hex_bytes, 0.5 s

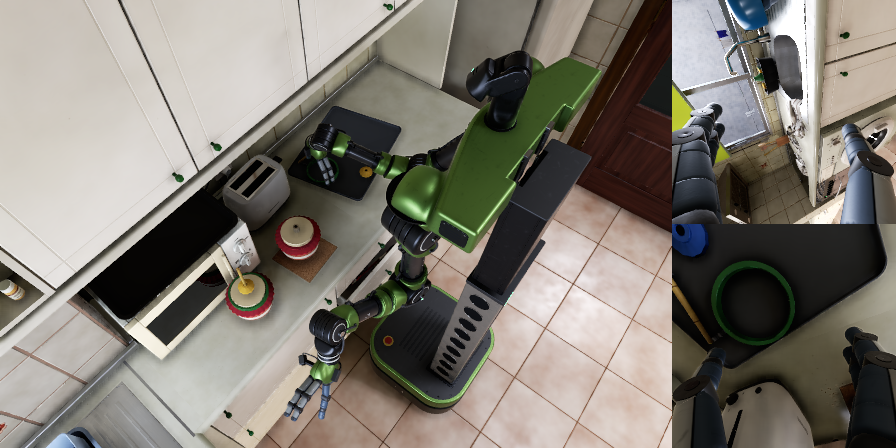R -127 1384 1129, 1 100 -1, 56 -2 -83, 126, tips 0 -75 145, 12 74 146, -12 74 146. L -131 1280 237, -40 33 -85, 43 89 14, 126, tips 0 75 145, 12 -74 147, -12 -74 147. Base. Camera 2382, -4 84 53, 100 5 0

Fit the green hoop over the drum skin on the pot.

96C6639D18267FB79F000800800800800800800800800800800800800800800800000800800800800800800800800800800800800
